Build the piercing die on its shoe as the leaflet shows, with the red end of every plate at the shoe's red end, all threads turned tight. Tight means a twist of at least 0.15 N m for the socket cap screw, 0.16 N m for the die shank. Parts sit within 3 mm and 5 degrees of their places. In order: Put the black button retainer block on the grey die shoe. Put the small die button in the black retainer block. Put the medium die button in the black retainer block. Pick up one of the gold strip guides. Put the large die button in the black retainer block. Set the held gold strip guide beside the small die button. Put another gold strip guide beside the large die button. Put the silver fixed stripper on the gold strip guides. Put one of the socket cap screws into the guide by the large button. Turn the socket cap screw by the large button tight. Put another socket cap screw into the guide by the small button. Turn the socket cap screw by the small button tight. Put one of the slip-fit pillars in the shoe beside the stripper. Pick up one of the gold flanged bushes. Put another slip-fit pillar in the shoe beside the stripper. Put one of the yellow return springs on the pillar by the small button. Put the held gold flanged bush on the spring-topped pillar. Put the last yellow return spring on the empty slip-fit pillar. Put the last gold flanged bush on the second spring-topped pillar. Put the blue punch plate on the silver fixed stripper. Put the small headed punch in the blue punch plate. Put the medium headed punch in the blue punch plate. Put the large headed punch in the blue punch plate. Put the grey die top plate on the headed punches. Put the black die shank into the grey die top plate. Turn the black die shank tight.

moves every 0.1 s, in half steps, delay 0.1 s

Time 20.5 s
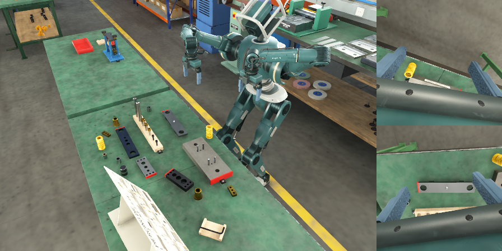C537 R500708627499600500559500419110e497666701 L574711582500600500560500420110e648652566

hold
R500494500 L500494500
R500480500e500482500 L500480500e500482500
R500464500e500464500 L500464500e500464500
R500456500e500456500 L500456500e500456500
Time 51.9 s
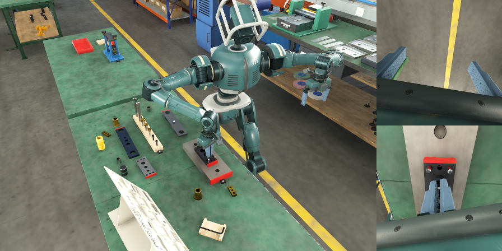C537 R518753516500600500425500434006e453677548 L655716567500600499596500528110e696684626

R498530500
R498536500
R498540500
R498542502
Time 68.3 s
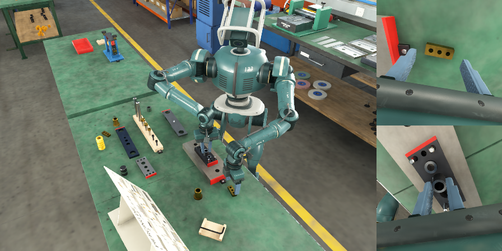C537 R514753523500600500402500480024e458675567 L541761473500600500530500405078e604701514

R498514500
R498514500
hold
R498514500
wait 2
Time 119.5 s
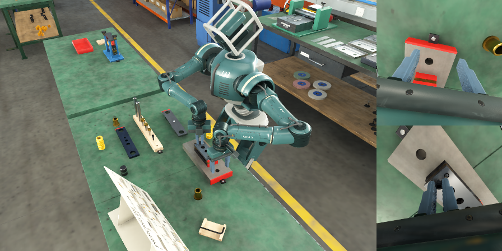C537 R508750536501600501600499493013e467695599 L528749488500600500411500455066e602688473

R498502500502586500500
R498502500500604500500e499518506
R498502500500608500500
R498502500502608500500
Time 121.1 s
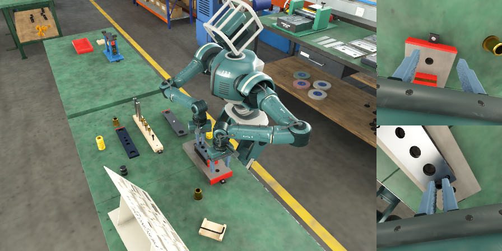C537 R508751537500600500400500503012e469706600 L528749488500600500411500455066e602688473

R498502496500610502500e502500498
R498502496500610502500e500488496
R496502496500608502500
R496502496500608502500
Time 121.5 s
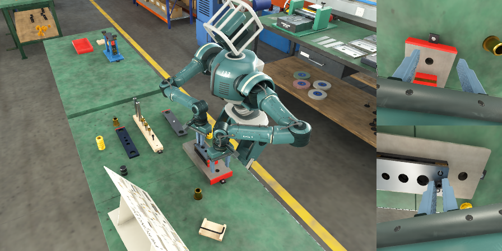C537 R508751537499600501434499575012e469705600 L528749488500600500411500455066e602688473

R496502496500610502500e502496496
R496502496502608502500e500488496
R496502496502610502500
R496502498502610502500
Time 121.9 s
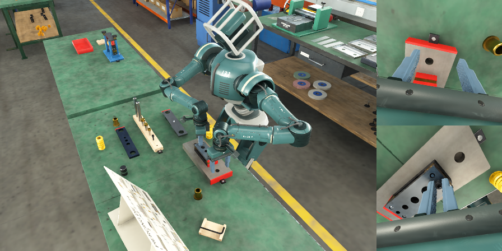C537 R508751537500600502510498600012e469704599 L528749488500600500411500455066e602688473

R496502498502602502500
R496502498502562502500
R496502498500524502500
hold
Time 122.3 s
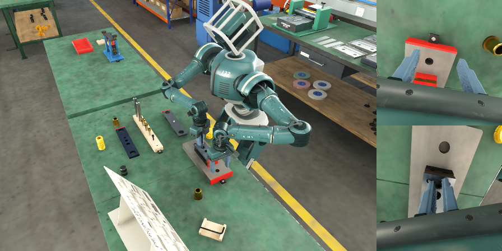C537 R508751536500600502563498578012e470707599 L528749488500600500411500455066e602688473

hold
R500500500500500500500
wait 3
R500500500500500500510
hold
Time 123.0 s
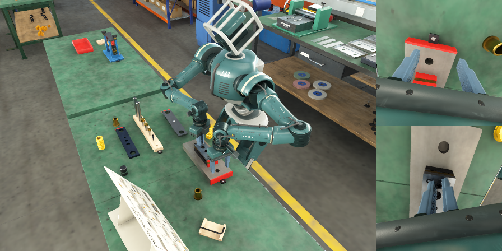C537 R508751536500600502564498577012e470707599 L528749488500600500411500455066e602688473

hold
hold
R500500500500496500500
R496500500498462500500
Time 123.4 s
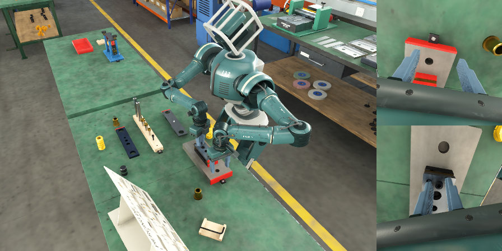C537 R508751536500600502564498577022e470707599 L528749488500600500411500455066e602688473

R494502499496420498500
R496502500498398498500
R498500500498392500500
R500500500498392500500
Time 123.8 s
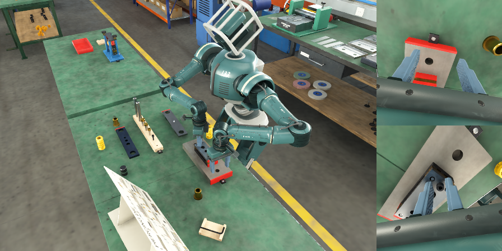C537 R507751536500600500498500600022e468703600 L528749488500600500411500455066e602688473

R500500500500392498500
R500500500500390498500
R500500500498390500500
R500500500498392500500
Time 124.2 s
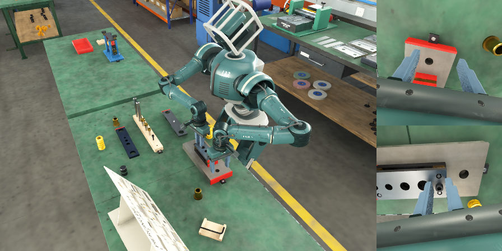C537 R507751536500600500425500566022e467700600 L528749488500600500411500455066e602688473

R500500500500392500500
R500500500500390498500
R502500500498390498500
R500500500498392500500
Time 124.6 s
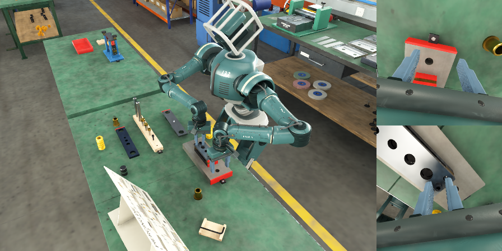C537 R507751536500600500400500499022e467697599 L528749488500600500411500455066e602688473

R500500500500392500500
R500500500500390500500
R500500500500392498500
R500500500500392498500
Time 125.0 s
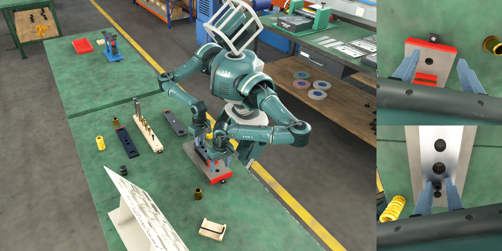C537 R507751536500600500434500425022e467695599 L528749488500600500411500455066e602688473

R500500500498394500500
R500500500498392500500
R500500500500392498500
R500500500500392498500
